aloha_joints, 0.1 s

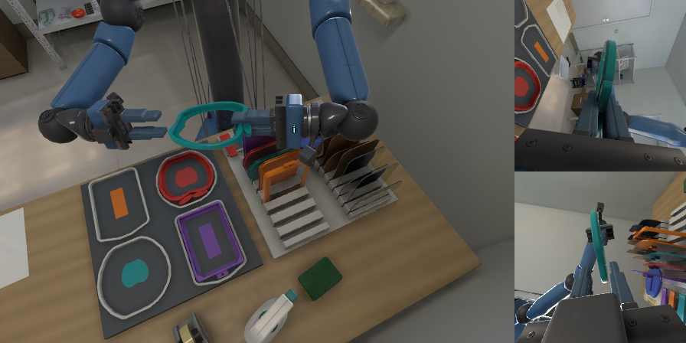R joints 35 10 74 95 -104 -23, 497 -240 297, 35 93 11, 34 -1 -94, 28. L joints -9 39 40 81 -100 149, 557 -79 316, -35 -93 -11, -33 1 94, 13. Torso joints 830. Base. Camera 901 -143 741, -47 14 -87, 29 96 0
[-0.159, 0.684, 0.698, 1.421, -1.746, 2.607, 0.14, 0.603, 0.172, 1.289, 1.663, -1.819, -0.410, 0.30, 0.830, 0.000, 0.000, 0.000]

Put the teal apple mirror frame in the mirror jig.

[-0.159, 0.683, 0.701, 1.422, -1.747, 2.609, 0.00, 0.603, 0.171, 1.291, 1.663, -1.819, -0.409, 0.30, 0.830, 0.000, 0.000, 0.000]
